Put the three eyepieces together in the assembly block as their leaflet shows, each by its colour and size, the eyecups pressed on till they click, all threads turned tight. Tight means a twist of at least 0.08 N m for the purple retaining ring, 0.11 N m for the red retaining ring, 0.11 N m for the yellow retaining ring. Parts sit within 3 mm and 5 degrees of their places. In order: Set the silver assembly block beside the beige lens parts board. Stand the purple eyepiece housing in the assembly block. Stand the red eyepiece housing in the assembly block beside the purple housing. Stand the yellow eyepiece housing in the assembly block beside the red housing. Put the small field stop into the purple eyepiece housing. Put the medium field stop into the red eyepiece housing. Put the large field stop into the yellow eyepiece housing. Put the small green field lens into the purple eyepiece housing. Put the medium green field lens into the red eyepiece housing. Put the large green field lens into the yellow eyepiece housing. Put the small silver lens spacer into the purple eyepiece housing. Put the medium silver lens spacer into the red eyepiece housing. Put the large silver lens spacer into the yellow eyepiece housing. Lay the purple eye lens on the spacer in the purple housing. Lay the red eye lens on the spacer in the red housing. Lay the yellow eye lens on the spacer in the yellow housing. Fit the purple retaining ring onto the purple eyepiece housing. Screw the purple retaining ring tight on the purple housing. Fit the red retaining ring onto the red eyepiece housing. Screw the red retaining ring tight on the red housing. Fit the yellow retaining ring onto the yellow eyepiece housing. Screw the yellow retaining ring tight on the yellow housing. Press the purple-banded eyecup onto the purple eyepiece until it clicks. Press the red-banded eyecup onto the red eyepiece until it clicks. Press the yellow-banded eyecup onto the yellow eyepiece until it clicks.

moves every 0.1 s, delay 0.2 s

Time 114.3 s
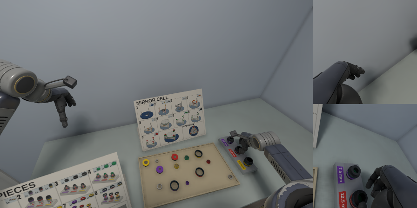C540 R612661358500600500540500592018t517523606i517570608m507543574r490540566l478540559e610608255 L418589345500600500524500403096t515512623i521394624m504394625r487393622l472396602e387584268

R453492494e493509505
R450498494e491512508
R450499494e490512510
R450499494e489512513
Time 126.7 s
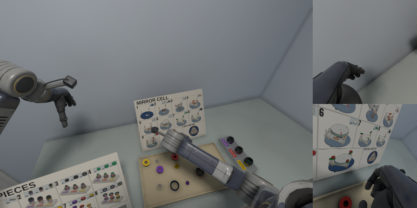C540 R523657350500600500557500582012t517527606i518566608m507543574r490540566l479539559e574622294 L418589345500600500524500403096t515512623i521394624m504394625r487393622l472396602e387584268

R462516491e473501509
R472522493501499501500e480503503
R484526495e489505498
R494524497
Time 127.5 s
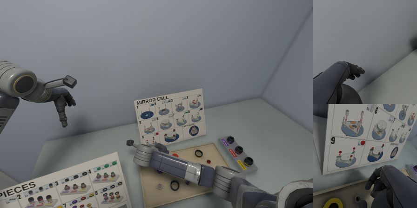C540 R502672345500600501556500583012t517527606i518566608m507543574r490540566l479539559e561624296 L418589345500600500524500403096t515512623i521394624m504394625r487393622l472396602e388584268

hold
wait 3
R502499499
hold
hold
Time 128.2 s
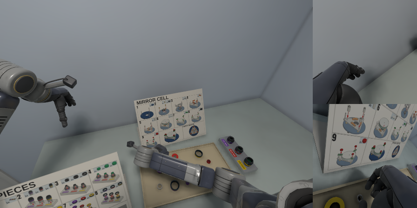C540 R502672345500600501556500583012t517527606i518566608m507543574r490540566l479539559e561625296 L418589345500600500524500403096t515512623i521394624m504394625r487393622l472396602e388584268

hold
R500507499
R500513499499500500500
R500512499
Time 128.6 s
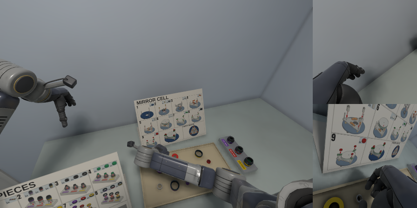C540 R502674345500600500556500583012t517527606i518566608m507543574r490540566l479539559e561625295 L418589345500600500524500403096t515512623i521394624m504394625r487393622l472396602e388584268

R501509499
R501505499
hold
hold
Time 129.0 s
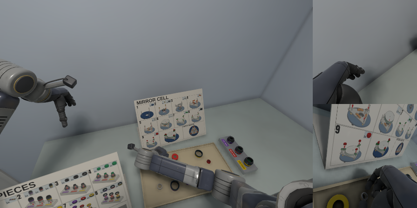C540 R502678345500600500556501583012t517527606i518566608m507543574r490540566l479539559e561626294 L418589345500600500524500403096t515512623i521394624m504394625r487393622l472396602e388584268

Rt500504500i500496500
Rt500505500i500495500
Ri500495500
Ri501495500
Ri501495500
Rt501501500i501495500
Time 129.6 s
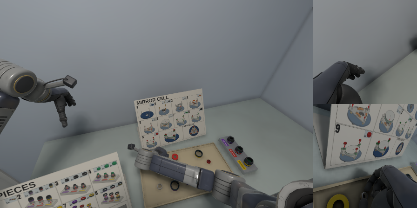C540 R502678345500600500556500583006t517532606i518562608m507543574r490540566l479539559e561626294 L418589345500600500524500403096t515512623i521394624m504394625r487393622l472396602e388584268

Rt500503500i500495500
Rt501501499i500498499
Rt501503497i501497497m500500497r500500497l500500498
Rl501500497
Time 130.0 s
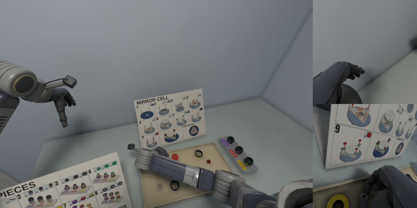C540 R502678345500600500556500583004t517532607i518558609m507543574r490540566l479539559e561626294 L418589345500600500524500403096t515512623i521394624m504394625r487393622l472396602e388584268

Rt500505497i501494497m500500497r500500497
Rt500504498m500500497r500500497l501501497
Rm500500497r500500497
Rt500504498m500500497l500500498
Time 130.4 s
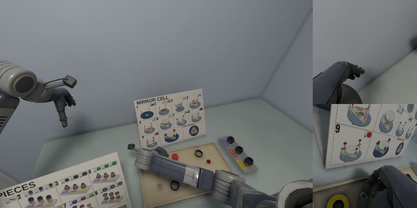C540 R502678345500600500556500583003t518533606i519559608m507543571r490540563l479539557e561626294 L418589345500600500524500403096t515512623i521394624m504394625r487393622l472396602e388584268

Rm500500497r500500497l500500498
R501499499
R501493499m500500497r500501497l500501498
R501486499
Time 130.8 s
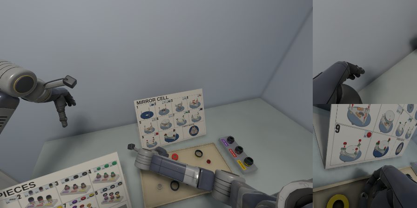C540 R502678345500600500556500583003t518533607i518559609m507543567r490540560l479540554e561626294 L418589345500600500524500403096t515512623i521394624m504394625r487393622l472396602e388584268

R502479500e502494508
R505474501m500501498r499501499l500501499e504492509
R513470503500501500500
R523470505500502500500
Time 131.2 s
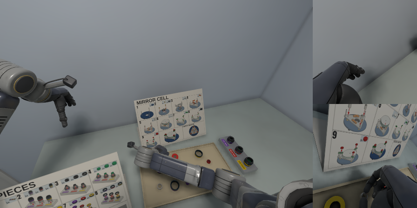C540 R503671345500600500556500583003t518533607i518559609m507543565r490541557l479541552e562624297 L418589345500600500524500403096t515512623i521394624m504394625r487393622l472396602e388584268

R536479508500503500500
R545489511500504500500e528498490
R549496512500504500500e529498487
R550499512500504499500e527499484
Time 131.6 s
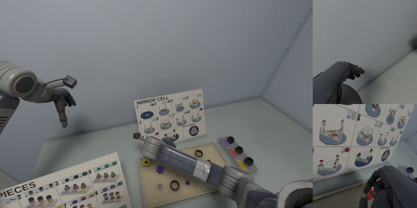C540 R515661349500600500559500581004t518533607i518559609m507544563r490542557l478541552e572623294 L418589345500600500524500403096t515512623i521394624m504394625r487393622l472396602e388584267

R550500512500505499500e525499483
R550499512500505500500e523498484
R550499512500505500500e522497485
R549499512500505500500e519496486
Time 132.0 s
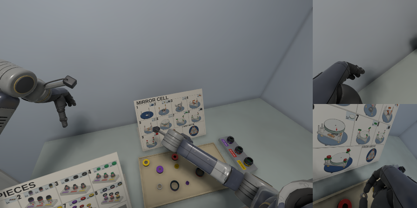C540 R536660355500600500564500577004t518533607i518559609m507544563r490542557l478541552e583622286 L418589345500600500524500403096t515512623i521394624m504394625r487393622l472396602e387584267

R549500512500504500500e517495487
R550500512501504500500e517494489
R550499512501505500500e515493491
R549499512500505499500e513492494
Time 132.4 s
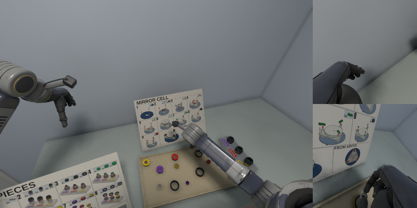C540 R558660360500600499569501572004t518533607i518559609m507544563r490542557l478541552e591620280 L418589345500600500524500403096t515512623i521394624m504394625r487393622l472396602e387584268

R549499512500504499500e512492496
R549499512501504500500e512492497
R549499512501505500500t499504498r500501499e511491499
R549499512500505500500e509490502
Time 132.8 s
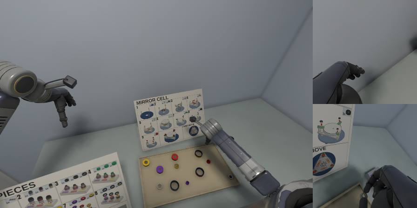C540 R580660366500600500574500567004t518533607i518559609m507544563r490542557l478541552e597617278 L418589345500600500524500403096t515512623i521394624m504394625r487393622l472396602e387584268

R546500511500504500500e508490504
R541501510501504500500e506491505
R534503508501503499500e504493505
R526506506500502499500e502495505
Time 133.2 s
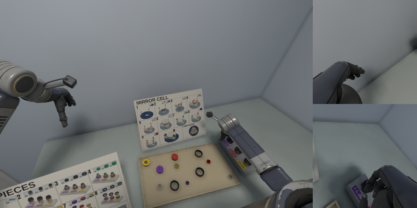C540 R601660372499600499578501562004t517533607i518558609m507544563r490542556l478541552e601613278 L418589345500600500524500403096t515512623i521394624m504394625r487393622l472396602e387584268

R516509503500502500500e500498504
R507510500
R502506499
hold
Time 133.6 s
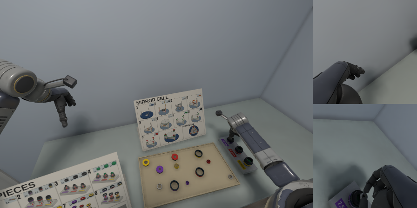C540 R611664375499600499580501559004t517533607i518558609m507544563r490542556l478541552e601612280 L418589345500600500524500403096t515512623i521394624m504394625r487393622l472396602e387584268

hold
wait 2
R499500499
hold
R499499499
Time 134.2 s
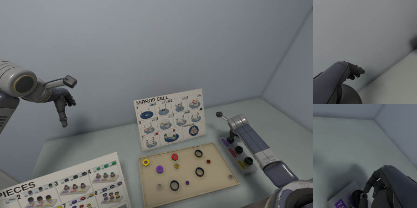C540 R611665375500600500580500559004t517533607i518558609m507544563r490542556l478541552e601612280 L418589345500600500524500403096t515512623i521394624m504394625r487393622l472396602e387584268

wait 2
R499500499
R499501499
R499502499
R500502499
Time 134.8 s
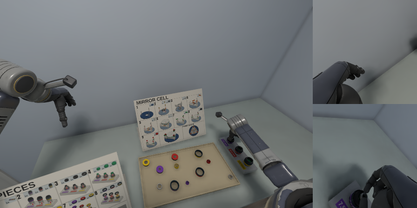C540 R611665375500600500580500559004t517533607i518558609m507544563r490542556l478541552e600612280 L418589345500600500524500403096t515512623i521394624m504394625r487393622l472396602e387584268

R500502499
R500502499
hold
hold
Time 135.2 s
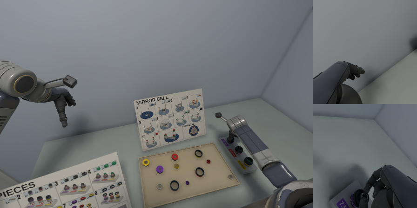C540 R611667375500600500580500559004t517533607i518558609m507544563r490542556l478541552e600612280 L418589345500600500524500403096t515512623i521394624m504394625r487393622l472396602e387584268

Rt500503498i501495498
Rt500501499i500498499
Rt500499500i500501500
Rt500497500i500502500
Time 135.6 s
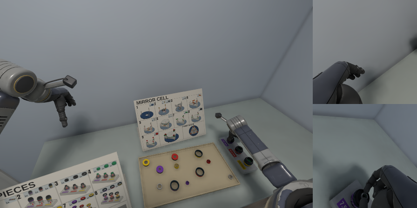C540 R611667375500600500580500559004t517532607i518558609m507544563r490542556l478541552e600612280 L418589345500600500524500403096t515512623i521394624m504394625r487393622l472396602e387584268

Rt500496500i500504500
Rt500495500i499507500m500499503r500499502l500499502
Rt500498500m500500506r500499504l500499504
Rm500500506l500499503
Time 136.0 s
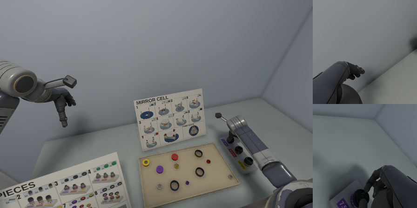C540 R611667375500600500580500559009t517529607i518562608m507544564r490542557l478541552e600612280 L418589345500600500524500403096t515512623i521394624m504394625r487393622l472396602e387584268

Ri500501499m500500506r500499506l501498503
Rm500500505r500499505l501498503
Rr500499505l501499503
Rt500500499m499500503r500500502
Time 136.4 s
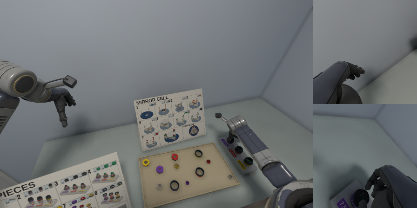C540 R611667375500600500580500559012t517528607i517566608m507544572r490540563l478539556e600612280 L418589345500600500524500403096t515512623i521394624m504394625r487393622l472396602e387584268

Rr500500502l500500502
R500497498t500497499i499503500r500500501
R500489497500497500500t500497500
R500481496500493500500
R500482494500488500500
